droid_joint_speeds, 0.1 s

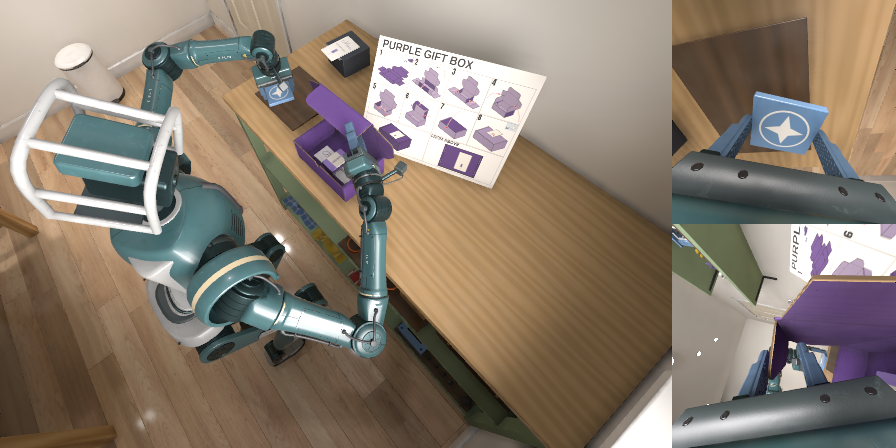R joints 39 44 -30 116 -68 23 24, 496 -76 1040, 44 87 22, 46 0 -89, 38. L joints 111 52 -102 96 -91 98 -71, 498 320 913, 10 24 -97, -92 38 0, 84. Torso joints 249. Base. Camera 145 -550 1698, 21 41 -89, 77 -63 -11

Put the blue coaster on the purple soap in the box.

[0.56, 0.36, -0.53, 0.04, -0.26, -0.16, 1.20, 0.63, 0.14, -0.01, 0.17, 0.44, 0.14, 0.08, -0.24, 0.29, 0.000, 0.000, 0.000, 0.00]
